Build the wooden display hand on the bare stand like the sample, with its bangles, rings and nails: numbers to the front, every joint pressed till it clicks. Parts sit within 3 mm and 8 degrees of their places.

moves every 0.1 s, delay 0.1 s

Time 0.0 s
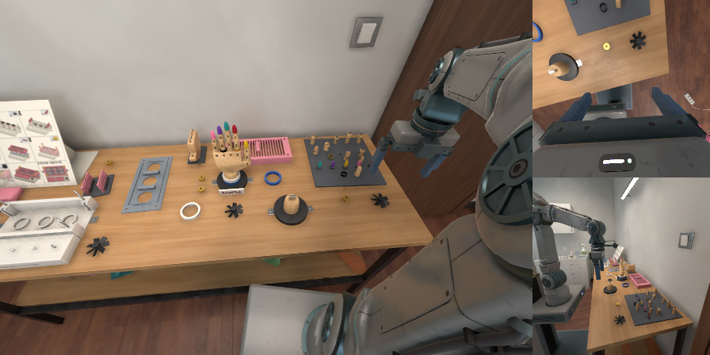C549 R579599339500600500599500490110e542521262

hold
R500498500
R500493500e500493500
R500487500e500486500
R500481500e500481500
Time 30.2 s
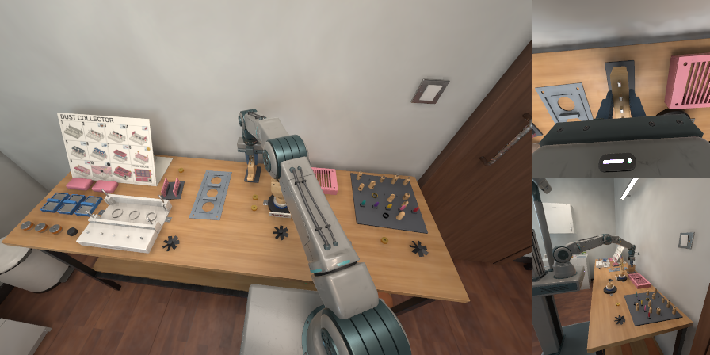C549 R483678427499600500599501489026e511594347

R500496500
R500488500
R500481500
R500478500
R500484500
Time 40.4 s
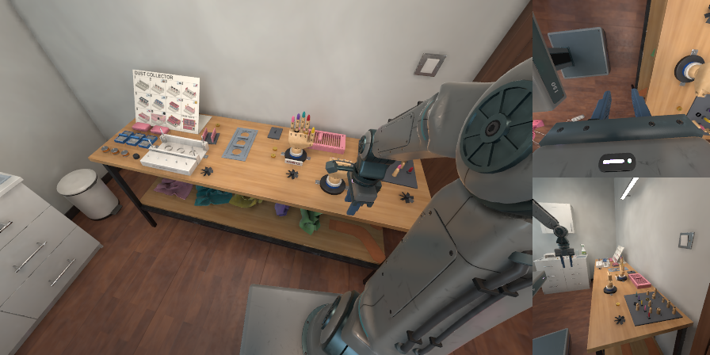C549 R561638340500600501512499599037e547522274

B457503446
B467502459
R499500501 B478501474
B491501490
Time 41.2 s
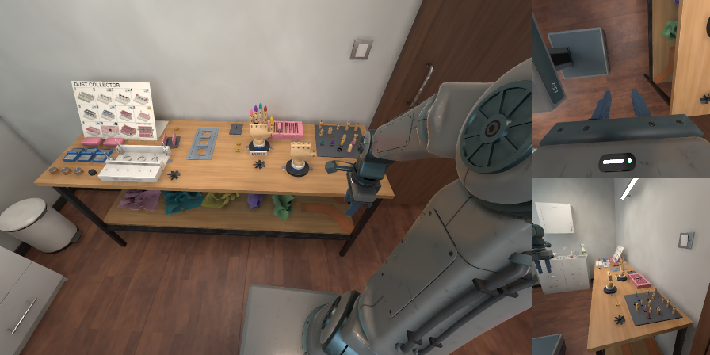C548 R560637341500600501511499599037e547522274

B549497434
R501500501 B554497429
B556497430
B553497432
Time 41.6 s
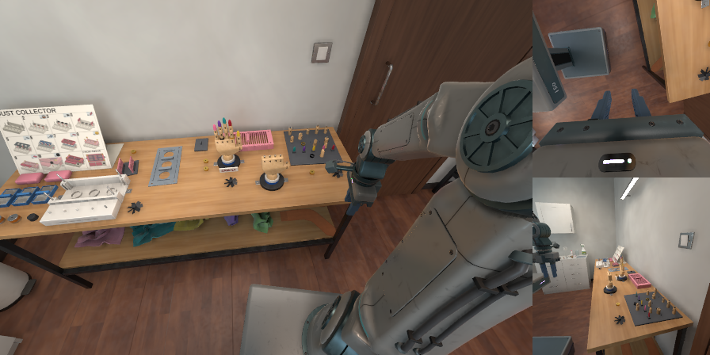C549 R561638340500600500511500599037e547522274

B547497438
B538498450
B527498466
B514499483
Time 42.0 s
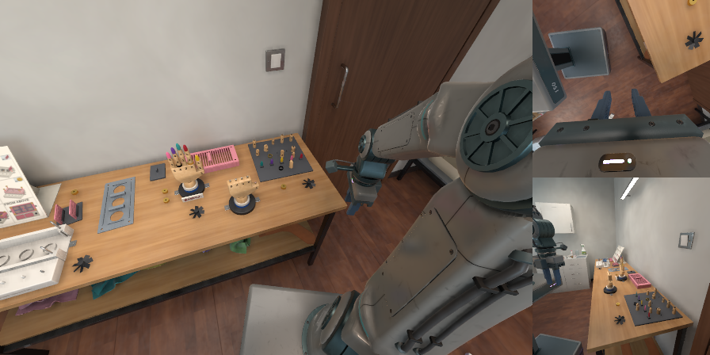C549 R561638340500600500511500599037e547522274

R499499498 B507499501
B512499519
B525500536
R499501504 B539501550
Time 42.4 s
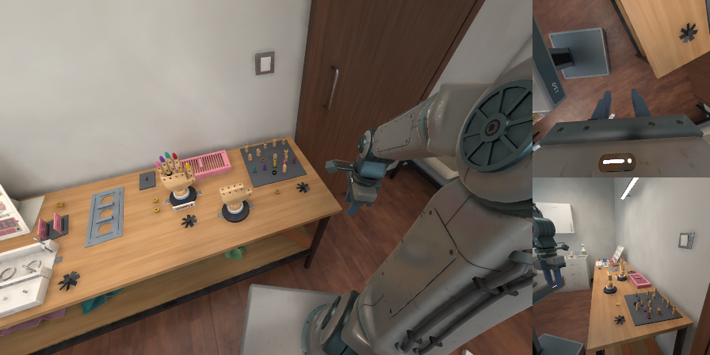C548 R561637341500600501511499599037e547522275

R499501503 B549502561
B555503568
B557503572
R499500500 B557503571
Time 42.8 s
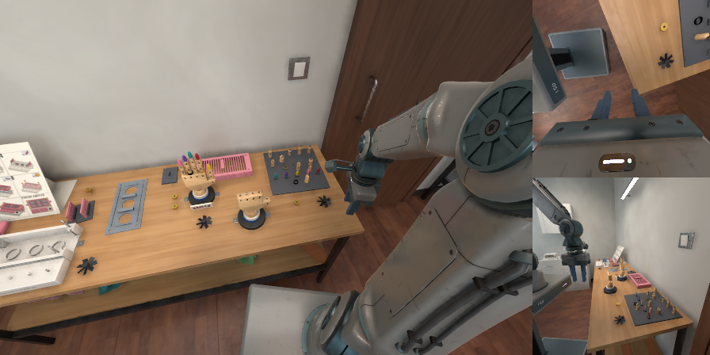C549 R560638341500600500511500599037e547522274

B553503566
B546503559
B536502546
B524501530
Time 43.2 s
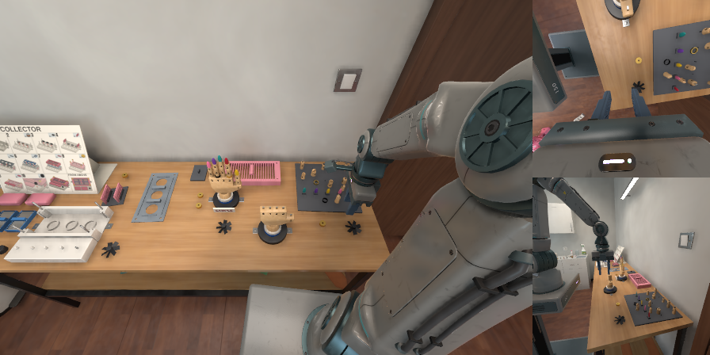C549 R560638340500600500511500599037e547522274

B511501513
R502499498
hold
R500500500
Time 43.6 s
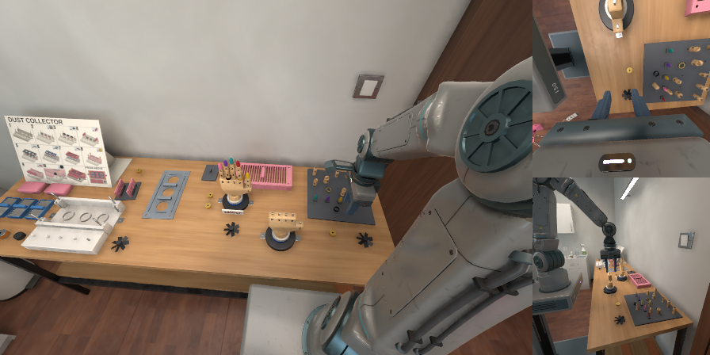C549 R560638340500600500511500599037e547522274

hold
hold
hold
R505500507500503500482 B500500500
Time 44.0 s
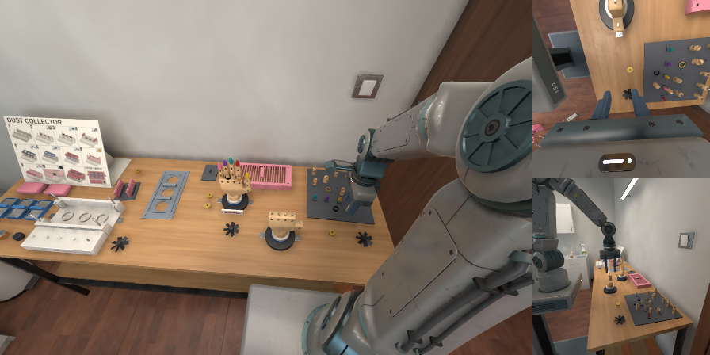C549 R560638340500600500511500599037e547522274

R511502516500508500500
R517510525500514500500
R522518532500520500500
R525523538500526500500
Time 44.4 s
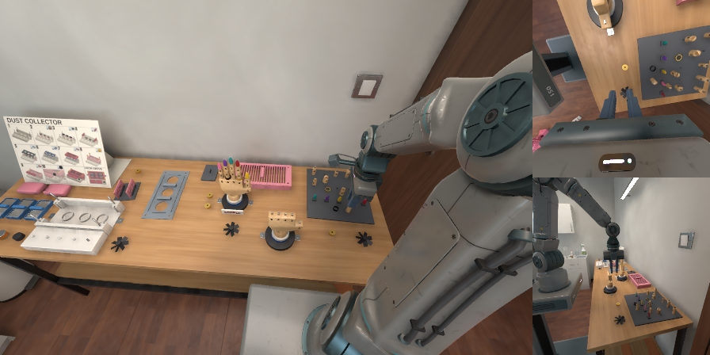C549 R565639347500600500523500597019e552524280

R527526540500530500500
R527527540500531500500
R526527540501532499500
R526526540501532499500
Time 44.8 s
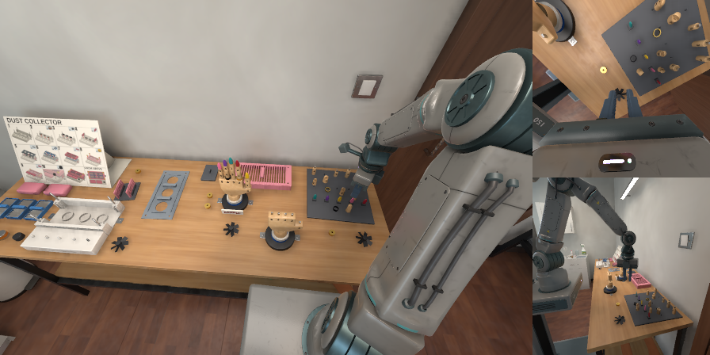C549 R576650364499600500561501579019e563533299

R527526540501532500500
R527527540500532500500
R527527540500532499500
R526528539501531499500
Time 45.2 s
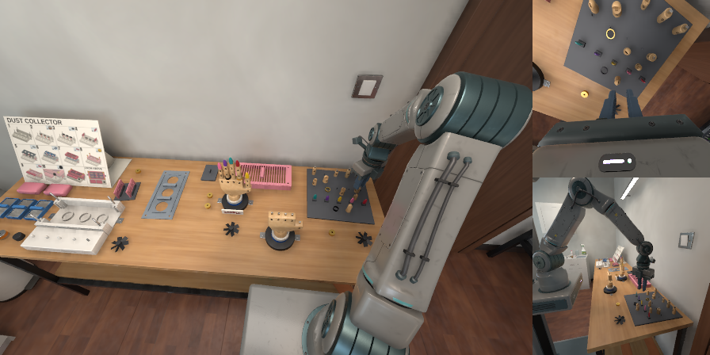C549 R587662381499600500591501542019e569546317

R525529537501531500500
R521530530501529500500
R515528523501526499500
R508522513501520500500
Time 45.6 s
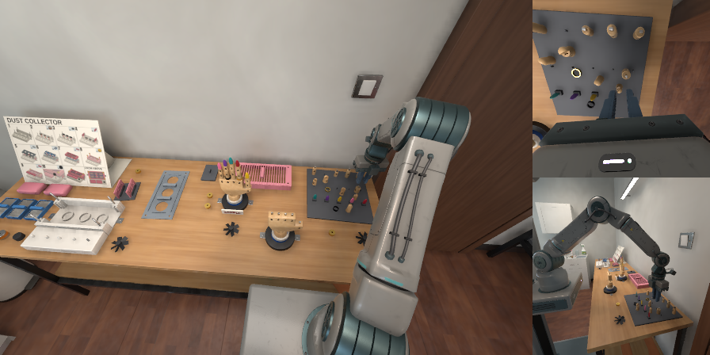C549 R598675396499600500600501497019e572563331

R504516506501513500500
R502508502500506500500
R499502501500502500500
hold
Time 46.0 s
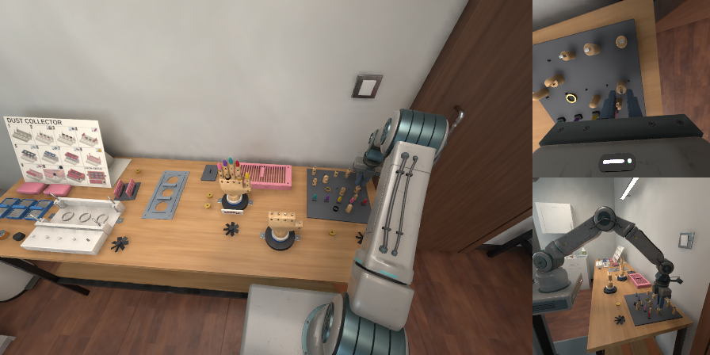C549 R600682400500600501597501475019e572570336

hold
hold
R500502498500484500500
R500505497500472500500
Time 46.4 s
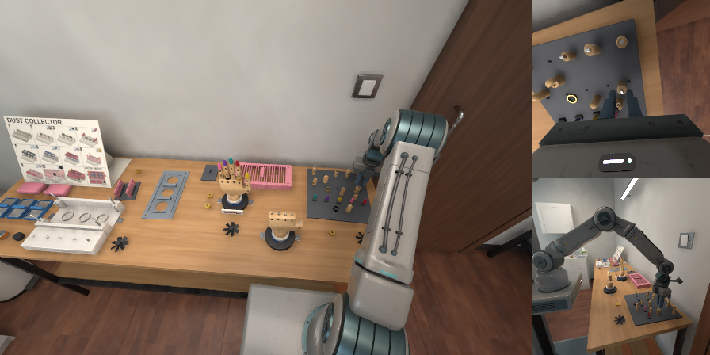C549 R600682400500600501597501475019e572570336

R501509498500479500500
R500512500
R499510500
R500507500
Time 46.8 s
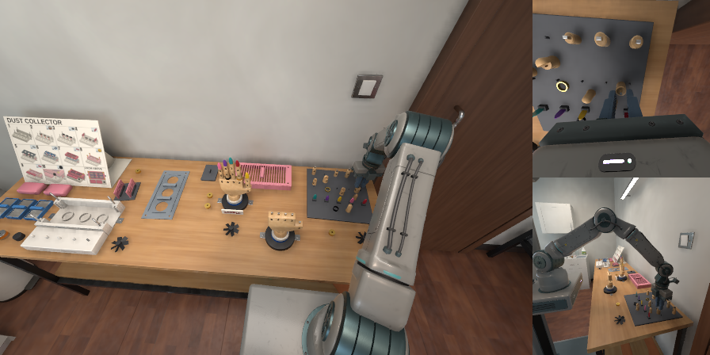C549 R600686400500600501600500503019e575572336

hold
hold
hold
R500500500500500500482
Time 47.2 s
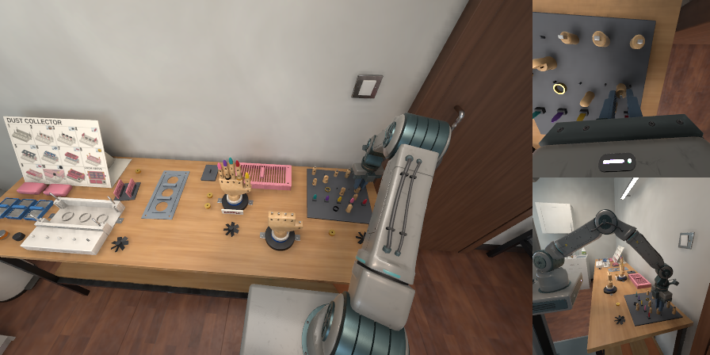C549 R600688400500600501600500502019e575573336

hold
hold
hold
R500499500
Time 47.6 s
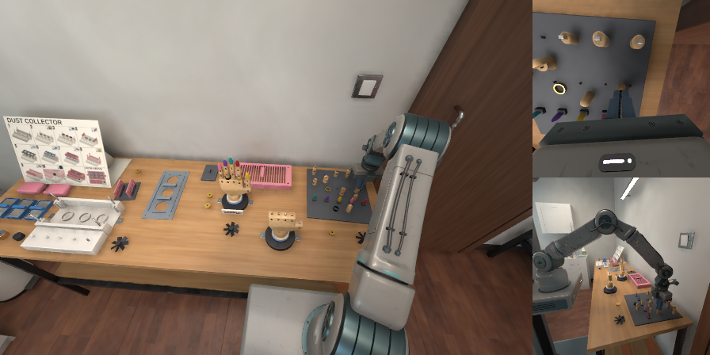C549 R600688400500600501600500502003e575573337

R500495500
R500491500
R500489499
R500489499
